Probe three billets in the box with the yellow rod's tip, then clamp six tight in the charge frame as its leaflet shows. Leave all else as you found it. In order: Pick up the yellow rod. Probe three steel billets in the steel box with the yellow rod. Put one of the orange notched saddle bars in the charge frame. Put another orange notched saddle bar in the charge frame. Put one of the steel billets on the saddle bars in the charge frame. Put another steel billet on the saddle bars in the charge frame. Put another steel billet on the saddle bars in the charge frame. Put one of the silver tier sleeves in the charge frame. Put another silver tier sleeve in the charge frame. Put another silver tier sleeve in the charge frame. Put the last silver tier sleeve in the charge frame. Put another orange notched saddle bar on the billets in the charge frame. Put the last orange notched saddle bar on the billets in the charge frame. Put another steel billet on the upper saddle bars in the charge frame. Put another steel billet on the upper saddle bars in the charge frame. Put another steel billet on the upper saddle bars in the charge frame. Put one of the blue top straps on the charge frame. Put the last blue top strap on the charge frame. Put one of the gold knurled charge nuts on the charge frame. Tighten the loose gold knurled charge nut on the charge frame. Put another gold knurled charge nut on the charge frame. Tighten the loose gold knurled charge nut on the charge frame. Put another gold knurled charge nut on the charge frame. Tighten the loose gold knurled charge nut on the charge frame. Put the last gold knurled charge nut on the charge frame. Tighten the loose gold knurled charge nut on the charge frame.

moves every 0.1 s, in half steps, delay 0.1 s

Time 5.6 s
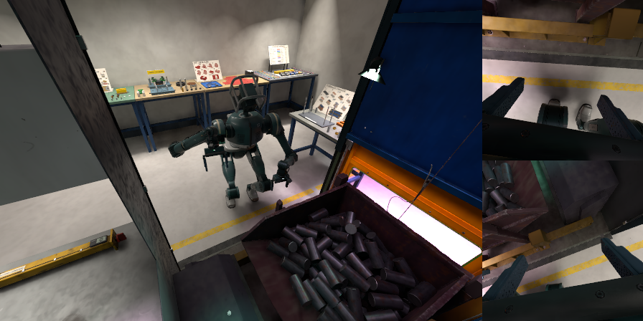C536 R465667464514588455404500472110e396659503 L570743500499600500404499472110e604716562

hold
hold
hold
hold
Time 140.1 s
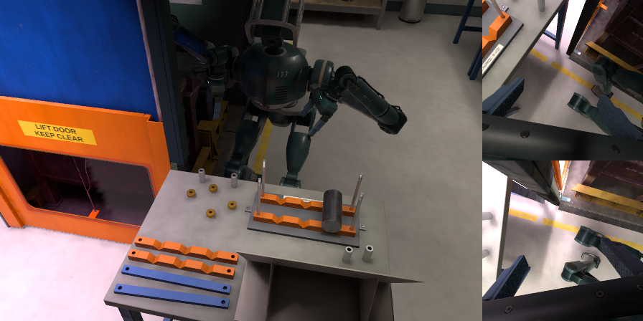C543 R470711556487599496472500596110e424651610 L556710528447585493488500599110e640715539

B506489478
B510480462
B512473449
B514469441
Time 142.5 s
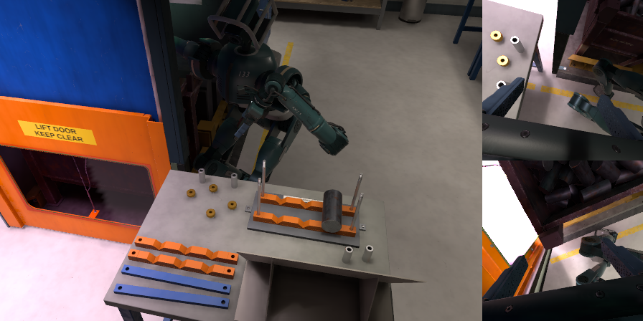C543 R386727612497600501542501591110e388690684 L497710526448585511521500598110e581715510

R422530561500522496500
R439524550500518496500
R466514530500510500500
hold
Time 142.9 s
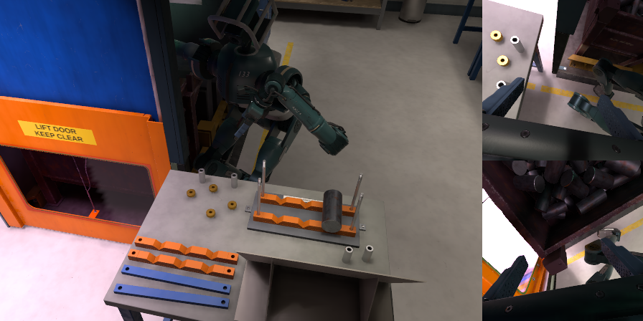C543 R373732622501600500554500584110e390701691 L497710526448585511521500598110e581715510

R498498500
hold
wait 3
R500500498
hold
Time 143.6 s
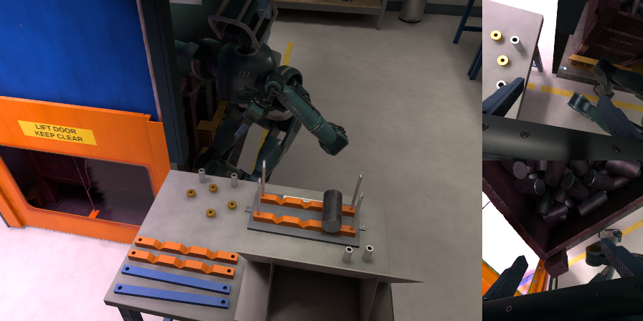C543 R373732622500600500554500584110e390701691 L497710526448585511521500598110e580714510

hold
hold
R488518505500482492470
R475538509499460484500
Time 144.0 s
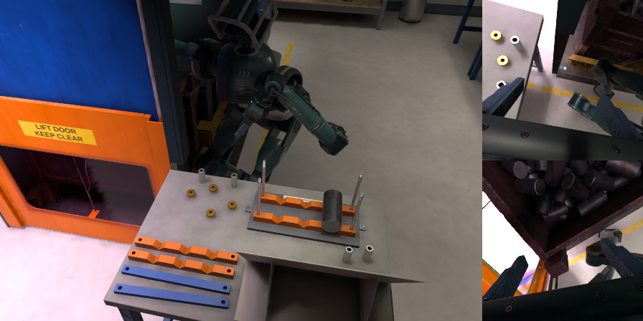C543 R372733622502600500549499587104e390701691 L498710526448585511521500598110e580714510

R467554514499446480500
R463558516499442478500
R461558516501440478500
R461558516501440478500
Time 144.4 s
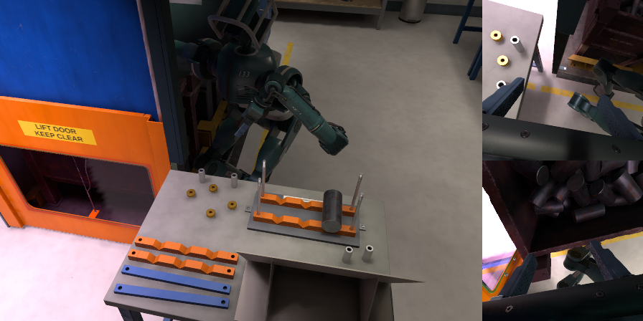C543 R364745625517598504510494599080e389700689 L497710526448585511521500598110e580714510

R461558518499438478500
R461558520499438478500e478496461
R461558518499438478500e477498453
R459558518499438478500e474494440
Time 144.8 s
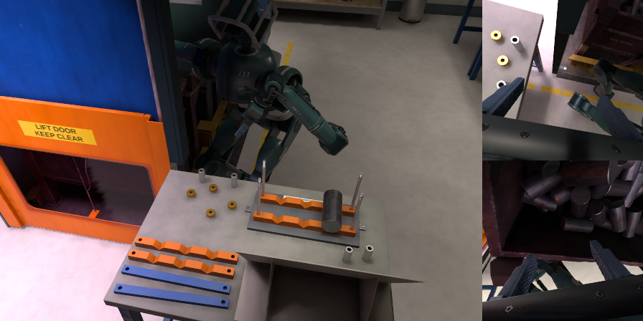C543 R356757628530594515465496593080e384698680 L497710526448585511521500598110e580714510

R459556518499440478500
R459556520499440478500
R457556519499438478500
R457556519499438480500
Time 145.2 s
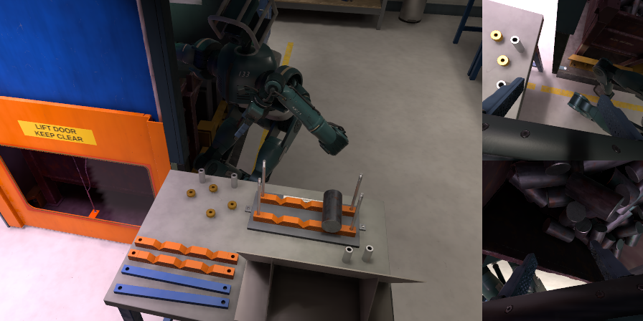C543 R347769632536589529428506569080e379699666 L497710526448585511521500598110e580714510

R457556519499438480500
R455556521501440478500
R455556519501440478500
R457554517499442478500
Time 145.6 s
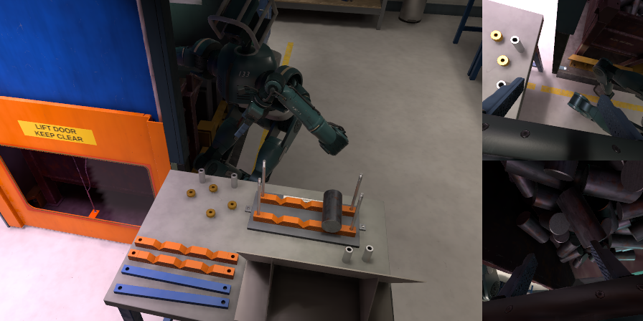C543 R338780635534584543409518537080e378705654 L497710526448585511521500598110e580714510

R463544516499450482500
R471534510501462488500
R484518505500480494500
hold
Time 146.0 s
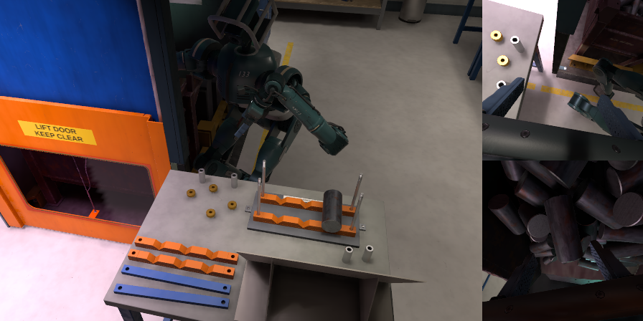C543 R331789638528580553405530506080e379717639 L497710526448585511521500598110e580714510

hold
R498498500
hold
hold
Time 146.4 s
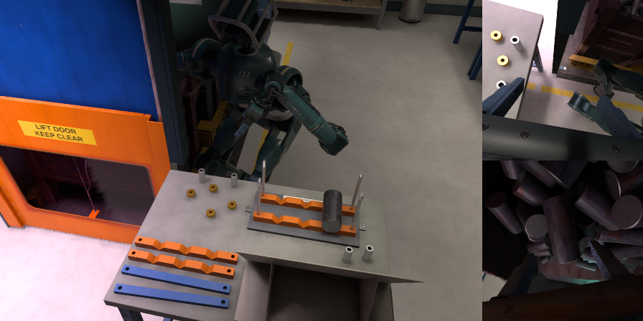C543 R331789638528580553405529506080e379717639 L497710526448585511521500598110e580714510

R511532517490506501493
R520560535480512503500
R522566541482510503500
R518556531490506501500
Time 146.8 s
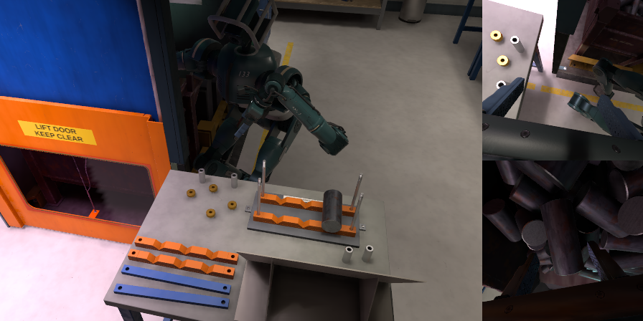C543 R334798644529585544405529508073e379718649 L497710526448585511521500598110e580715510

R515544521
R511534517
R509526513
R509524513
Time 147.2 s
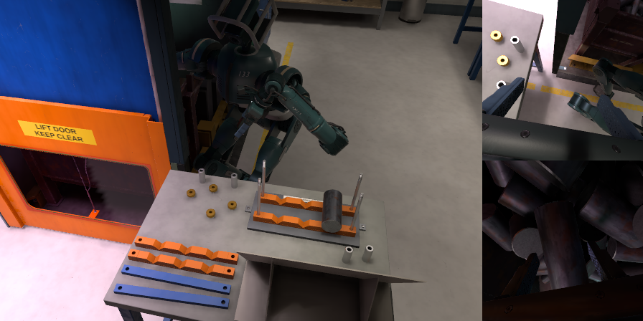C543 R337806648530586542405529509073e379721651 L497710526448585511521500598110e580715510

R509524513
R509524511
R509522511
R507522510
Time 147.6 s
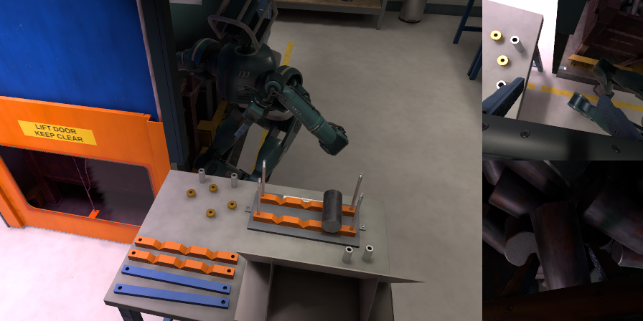C543 R339811650530586542405529509073e380723652 L497710526448585511521500598110e580714510

R504514508
hold
R500500500
R500500500500500500460
R500500500500500500460
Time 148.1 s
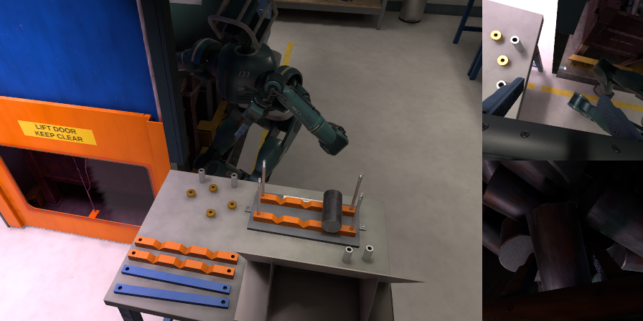C543 R339813651530586542405529509073e380724653 L497710526448585511521500598110e580714510

R500500500500500500460
R500500500500500500460
R500500500500500500490
R500500500500500500490
R500500500500500500490
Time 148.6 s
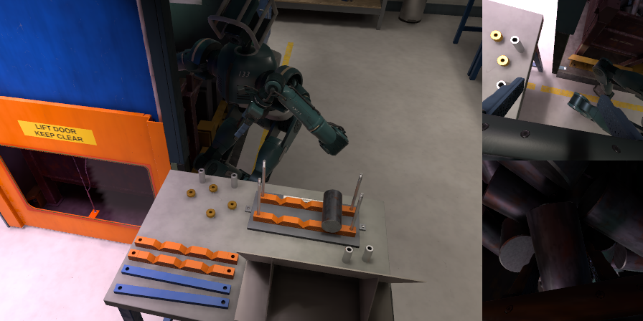C543 R339813651530586542405529509062e380724653 L497710526448585511521500598110e580715510

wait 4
R498492498
R496484496
R494474494
R493464492
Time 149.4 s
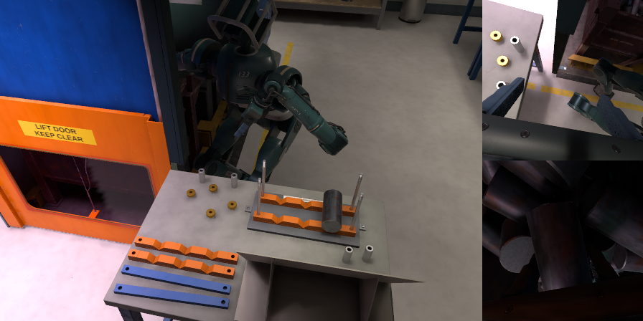C543 R339813650530586541405529509062e380724653 L497710526448585511521500598110e580715510

R493454492
R493452490e492472498
R491440485
R491440485
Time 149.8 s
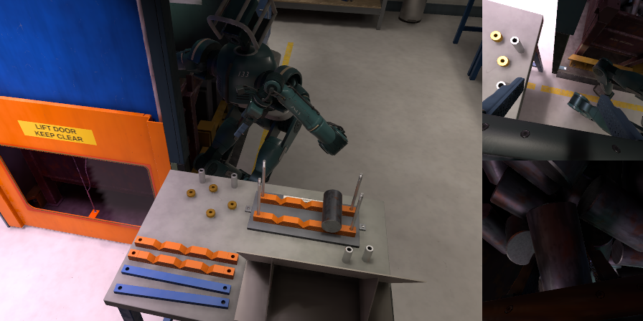C543 R338808649530586542405529509062e379719654 L497710526448585511521500598110e580715510

R493444490
R496452494
R496446494
R498438494
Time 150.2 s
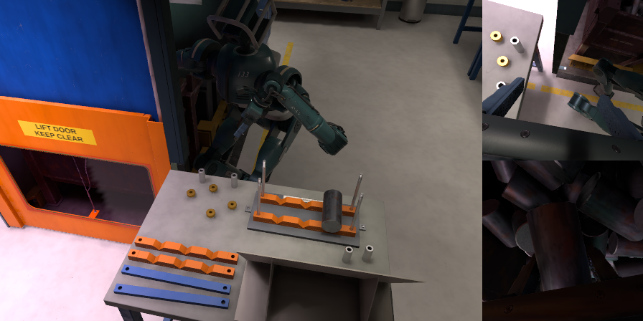C543 R337800648530586542405529509062e378715656 L497710526448585511521500598110e580715510

R498440494
R498446494
R498462494
hold
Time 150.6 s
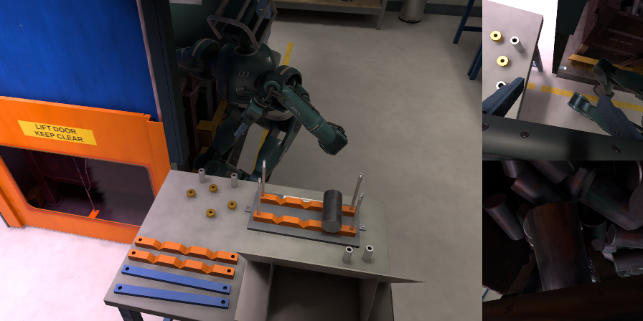C543 R337793648530586542405529509062e378711659 L497710526448585511521500598110e580715510

R500480496
hold
R500476494
R505468490
